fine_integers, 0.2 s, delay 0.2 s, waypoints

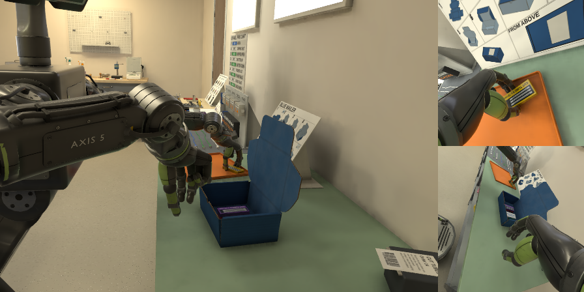R 321 -259 208, 8 8 -99, 42 90 11, 30, tips 15 24 124, 23 69 125, 6 70 126, -10 40 66, -21 39 60. L 590 484 20, -1 5 -100, -85 -52 -2, 38, tips 15 -20 125, 24 -72 126, 6 -73 126, -10 -40 66, -22 -39 60. Base. Camera 273 -841 473, 19 95 -26, 98 -18 4
32141,-25933,20846,6693,29987,1475,2991,1534,2436,12413,2334,6898,12510,626,6956,12552,-985,4040,6609,-2147,3924,5974,58966,48425,1971,-27062,15153,436,3791,1492,-1979,12470,2375,-7243,12564,608,-7297,12573,-984,-4005,6639,-2154,-3904,5991,0,0,0

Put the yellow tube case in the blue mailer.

32100,-26001,20847,6690,29973,1485,2987,1535,2394,12421,2403,6859,12512,629,6950,12556,-987,4042,6624,-2073,3914,5830,58934,48414,1830,-27045,15143,425,2110,1586,-3427,12175,2273,-6511,12460,610,-6677,12388,-984,-4005,6339,-2054,-3904,5691,-9,7,-2
